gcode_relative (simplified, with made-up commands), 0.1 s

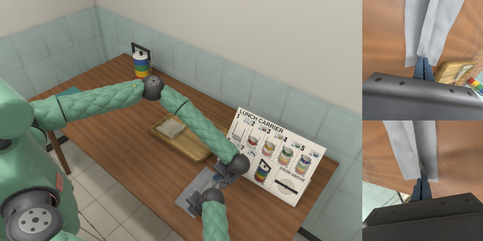R 600 -182 815, -18 46 -87, 37 -79 -49, 2. L 782 -91 819, -18 46 -87, -37 79 49, 2. Base. Camera 275 -745 1931, 33 66 -68, 89 -45 -1

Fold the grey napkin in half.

T1 G91 G1 X0.3 Y-0.6 Z-1.1 A0.0 B0.0 C0.0 S3.9
T2 G91 G1 X0.7 Y-0.7 Z-0.8 A0.2 B0.0 C0.0 S3.6
